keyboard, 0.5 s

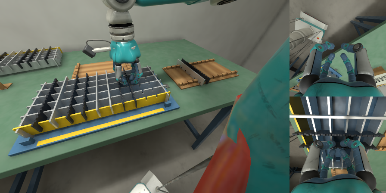R -54 203 287, 1 100 -1, 43 1 90, 20, tips 0 -17 122, 18 0 122, 0 17 122, -16 0 122. L -478 103 -121, 0 100 0, -89 0 -45, 27, tips 0 21 123, 20 0 123, 0 -20 123, -20 0 123. Base. Head -44 44. Camera 269, 0 69 72, 100 0 0

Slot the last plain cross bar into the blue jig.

R> d45 r24 w25 x7 thumb 0 7 -2 index -9 0 -3 middle 0 -8 -3 ring 8 0 -3
